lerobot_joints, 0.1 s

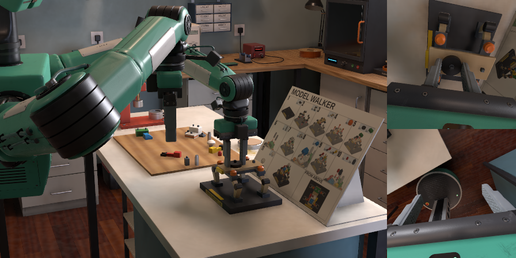R joints 133 66 -101 125 -59 103 -110, 398 -299 1110, 0 0 -100, -14 -99 0, 110. L joints 104 14 -108 82 105 -77 -16, 631 11 908, 0 0 -100, 99 17 0, 36. Torso joints 547. Base. Camera 215 -1369 1425, 20 94 -28, 98 -21 -1
{"right_j1.pos": 132.6, "right_j2.pos": 65.5, "right_j3.pos": -100.6, "right_j4.pos": 125.3, "right_j5.pos": -59.2, "right_j6.pos": 102.5, "right_j7.pos": -110.2, "right_grip.pos": 100, "left_j1.pos": 103.6, "left_j2.pos": 14.4, "left_j3.pos": -108.2, "left_j4.pos": 82.5, "left_j5.pos": 105.4, "left_j6.pos": -77.2, "left_j7.pos": -15.9, "left_grip.pos": 33, "t1.pos": 547.1, "forward.pos": 0.0, "left.pos": 0.0, "turn_left.pos": 0.0}

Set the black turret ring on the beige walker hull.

{"right_j1.pos": 132.6, "right_j2.pos": 65.5, "right_j3.pos": -100.6, "right_j4.pos": 125.4, "right_j5.pos": -59.2, "right_j6.pos": 102.5, "right_j7.pos": -110.2, "right_grip.pos": 100, "left_j1.pos": 103.6, "left_j2.pos": 14.3, "left_j3.pos": -108.2, "left_j4.pos": 82.3, "left_j5.pos": 105.4, "left_j6.pos": -77.3, "left_j7.pos": -16.0, "left_grip.pos": 42, "t1.pos": 547.2, "forward.pos": 0.0, "left.pos": 0.0, "turn_left.pos": 0.0}
